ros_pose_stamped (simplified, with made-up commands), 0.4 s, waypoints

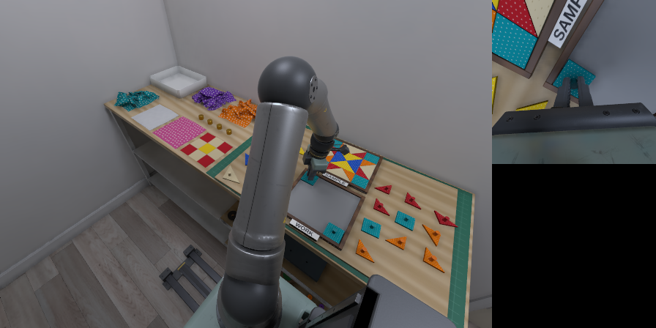R 111 -494 857, 0 0 -100, -62 78 0, 12. Base. Camera -18 87 1486, 43 -54 -72, -79 -62 0
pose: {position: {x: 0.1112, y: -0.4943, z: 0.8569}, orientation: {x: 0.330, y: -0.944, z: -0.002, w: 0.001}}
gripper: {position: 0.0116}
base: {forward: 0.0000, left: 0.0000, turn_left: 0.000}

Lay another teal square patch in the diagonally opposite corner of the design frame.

pose: {position: {x: 0.1138, y: -0.4961, z: 0.8579}, orientation: {x: 0.330, y: -0.944, z: 0.001, w: -0.001}}
gripper: {position: 0.0000}
base: {forward: -0.0001, left: 0.0000, turn_left: 0.000}
